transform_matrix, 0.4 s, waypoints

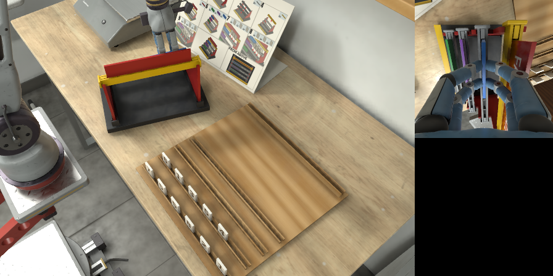R 745 -12 200, 2 -11 -99, -34 -93 9, 0, tips 18 -8 146, 18 9 146, -18 8 146, -18 -8 146. Base. Camera 332 -745 900, 36 47 -80, 79 -61 0
matrix: 0.939 -0.343 0.019 0.745 -0.339 -0.935 -0.107 -0.012 0.055 0.094 -0.994 0.200; gripper: 0.000; thumb: 0.018 -0.008 0.146; index: 0.018 0.009 0.146; middle: -0.018 0.008 0.146; ring: -0.018 -0.008 0.146
base: 0.000 0.000 0.000

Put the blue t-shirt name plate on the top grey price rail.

matrix: 0.940 -0.339 -0.025 0.747 -0.340 -0.936 -0.090 -0.013 0.007 0.094 -0.996 0.191; thumb: 0.018 0.007 0.138; index: 0.018 -0.012 0.134; middle: -0.018 -0.015 0.134; ring: -0.018 0.013 0.134
